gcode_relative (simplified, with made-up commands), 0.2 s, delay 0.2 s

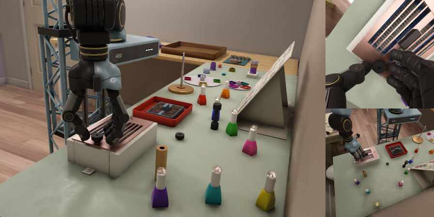R 461 -462 95, 1 1 -100, 65 76 1, 33, tips 0 -29 176, 30 27 178, 0 27 178, -30 27 178. Camera 921 -913 407, -49 79 -36, 84 54 6

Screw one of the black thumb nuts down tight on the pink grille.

G91 G1 X0.0 Y-0.3 Z-0.6 A0.0 B0.1 C22.6 S26.3
M100 (thumb) 0.0 5.8 0.1
M100 (index) 0.0 -5.1 0.1
M100 (middle) 0.0 -5.3 -0.4
M100 (ring) 0.0 -3.8 -0.1
